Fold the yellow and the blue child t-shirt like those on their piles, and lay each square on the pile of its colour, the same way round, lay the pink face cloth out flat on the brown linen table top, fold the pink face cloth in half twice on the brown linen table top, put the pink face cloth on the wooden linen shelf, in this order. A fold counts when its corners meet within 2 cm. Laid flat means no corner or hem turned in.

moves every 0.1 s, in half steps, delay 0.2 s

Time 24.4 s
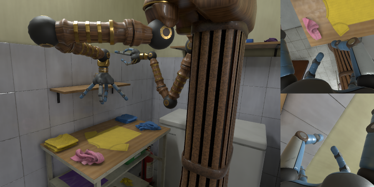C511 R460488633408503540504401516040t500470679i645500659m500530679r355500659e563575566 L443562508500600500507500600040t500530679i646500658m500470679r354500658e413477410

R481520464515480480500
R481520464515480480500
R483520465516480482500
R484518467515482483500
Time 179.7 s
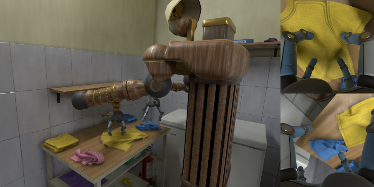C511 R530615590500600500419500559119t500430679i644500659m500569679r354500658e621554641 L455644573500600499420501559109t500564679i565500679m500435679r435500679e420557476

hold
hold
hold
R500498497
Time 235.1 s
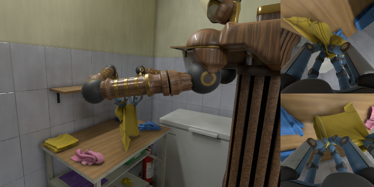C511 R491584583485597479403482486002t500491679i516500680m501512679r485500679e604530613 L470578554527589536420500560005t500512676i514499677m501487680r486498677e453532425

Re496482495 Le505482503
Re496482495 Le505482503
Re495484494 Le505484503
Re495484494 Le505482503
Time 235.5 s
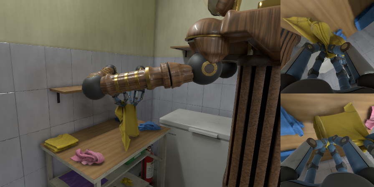C511 R491584583485597479403482487002t500491679i516500680m501512679r485500679e605526612 L470578554527589536420500560005t500512676i514499677m501487680r486498677e454528425

Re495484494 Le505482503
Re495484494 Le507484505
Re495482494 Le507482505
Re495482494 Le507480505
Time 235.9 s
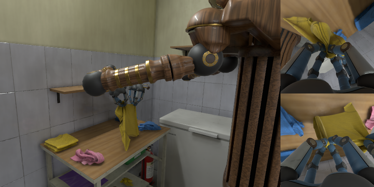C511 R491584583485597479403482486002t500491679i516500680m501512679r485500679e605522611 L470578554528589536420501560005t500512676i514499677m501487680r486498677e455524424

Re494482492 Le507482505
Re494480492 Le507482505
Re494480492 Le507480505
Re494480492 Le508480507
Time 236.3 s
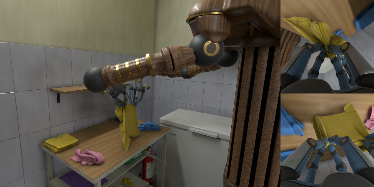C511 R491584583485597479403482487002t500491679i516500680m501512679r485500679e606518610 L470578554527589536420500560005t500512676i514499677m501487680r486498677e456520424

Re494482492 Le508482507
Re492486493 Le505486506
Re493490495 Le505490506
R502496499e493492495 L500492497e505492506
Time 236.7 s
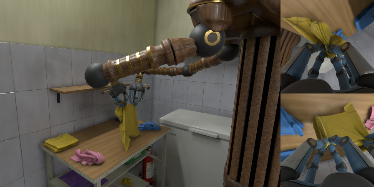C511 R491584583485597479403482486002t500491679i516500680m501512679r485500679e606514609 L470578554527589536420500560005t500512676i514499677m501487680r486498677e457516424

R503494500e492492496 Le503492508
hold
hold
hold
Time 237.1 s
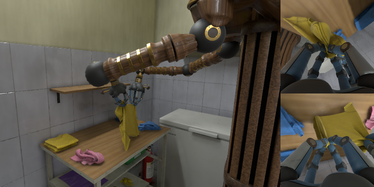C511 R491584583485597479403482487002t500491679i516500680m501512679r485500679e606513608 L470578554527589536420500560005t500512676i514499677m501487680r486498677e458515424

hold
hold
hold
hold
hold
hold
hold
hold
hold
hold
hold
hold
hold
hold
hold
R502496499
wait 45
Rt500526482
hold
hold
hold
hold
hold
hold
hold
hold
hold
hold
hold
hold
hold
hold
hold
hold
hold
R513496490502500503500 L513496487502500503500
R526498482505500506500 L525498480505500506500
R534500476506500508500 L536498474506500508500
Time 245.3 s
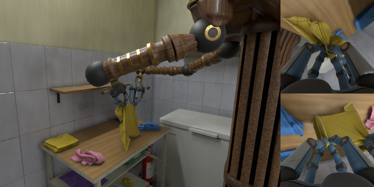C511 R491584582484597479403481486002t500491679i515500680m501512679r485500679e607513609 L471578554527589537420499560005t500512676i514499677m501487680r486498677e458515423

R537502473507500509500 L542500472507500509500
R540506471509500511500e545514502 L545504470509500511500
R544508468509500511500e550514502 L546508468509500511500
R545510467510500513500e552520497 L550512466510500513500
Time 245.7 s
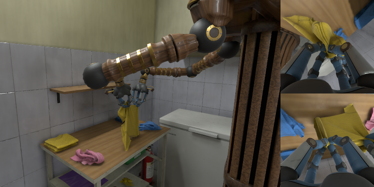C511 R499585577477596485404475485002t500491679i515500680m501512679r485500679e618516609 L479579549520589542420490559005t500512676i514499677m501487680r486498677e458517415

R545512464508500514500e553524493 L551514465510500513500
R547514463508500514500 L551514462508500514500
R547514466510500513500 L551516462508502514500
R545516467510500513500 L550520463510502513500
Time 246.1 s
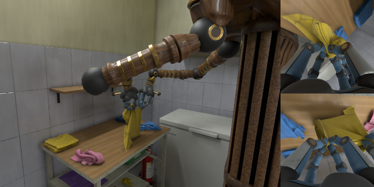C511 R508588570467594492407466483002t500491679i515500679m501512679r485500679e631521608 L490583542511587548422477558005t500512676i514499677m501487680r486498677e460522406

R544520465510498513500 L547522466510500513500
R542520466509498511500 L547522466509500511500
R539520469509500511500 L544522468507500512500
R537520473509500511500 L539522469507500512500
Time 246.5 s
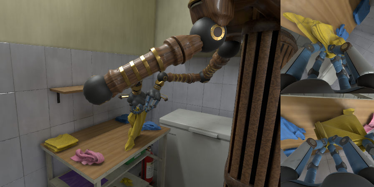C511 R518593563458591498411458480002t500491679i515500679m500512679r485500679e644528605 L500587535503584555425466556005t500512676i514499677m501487680r486498677e465530397

R533520474507500509500e538520483 L537522473507500509500
R528518478506500508500 L530520476506500508500
R522514483505500506500 L525516480505500506500
R511508489 L513508487
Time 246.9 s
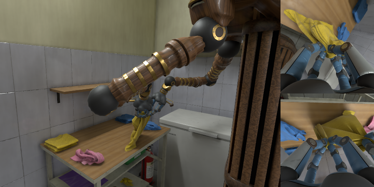C511 R524597558451587504415453478002t500491679i515500679m500512679r485500679e653533600 L507592529496580559428457554005t500512676i514499677m501487680r486498677e470538392

R505502496
hold
R502498499
L503498498
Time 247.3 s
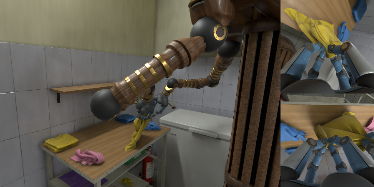C511 R526598557450586504415452477002t500491679i515500679m500512679r485500679e655535599 L509593528495580560428455553005t500512676i514499677m501488680r486498677e471540390

L503498498501500502500
R503498498
R503498498
hold
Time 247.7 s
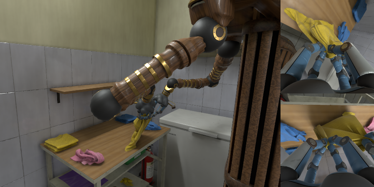C511 R526598557450586504415452477002t500491679i515500679m500512679r485500679e655535599 L509593528495580560428455553005t500512676i514499677m501488680r486498677e472540390

L500498497
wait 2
Le504508499
Le522530493
Le540548489
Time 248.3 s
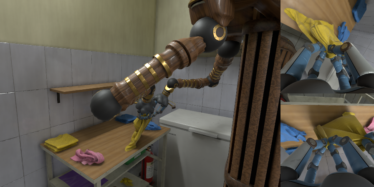C511 R526598557450586504415452477002t500491679i515500679m500512679r485500679e655535599 L509593528495580560428455553005t500512676i514499677m501488680r486498677e472541390

Le545552490
Le547552491
Le551550493
Le553550496
